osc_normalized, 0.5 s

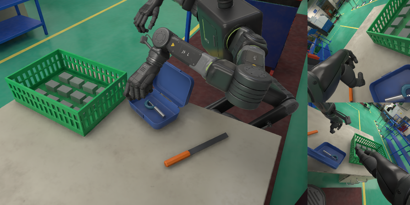R 390 -36 267, -4 12 -99, 91 42 1, 0, tips 65 95 80, 23 80 105, 4 85 111, -14 78 106, -32 69 91. L 513 268 164, 1 5 -100, -92 -39 -3, 20, tips 17 -22 106, 17 -71 107, 6 -43 74, -10 -41 66, -21 -39 59. Camera 628 934 727, -18 -73 -66, -97 25 0

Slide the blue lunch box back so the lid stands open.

[0.000, 0.000, 0.000, 0.000, 0.000, 0.000, 1.00, 0.000, 0.000, 0.000, 0.000, 0.000, 0.000, 0.000, 0.000, 0.000, 0.000, 0.000, 0.000, 0.000, 0.000, 0.000, -0.001, -0.001, 0.008, 0.000, 0.000, 0.000, 0.58, 0.000, 0.000, 0.000, 0.000, 0.000, 0.000, 0.000, 0.000, 0.000, 0.000, 0.000, 0.000, 0.000, 0.000, 0.000]
